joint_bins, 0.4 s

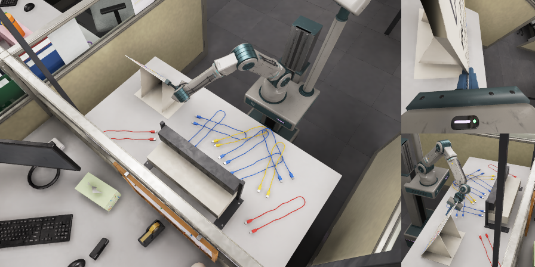R joints 18 37 -19 94 -39 60 70, 434 -408 162, -42 -56 -72, -87 1 50, 3. Torso joints 498. Base. Camera 1088 348 1431, -35 -33 -88, -63 77 -4

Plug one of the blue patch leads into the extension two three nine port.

145 139 127 108 131 124 111 0 128 128 128 128
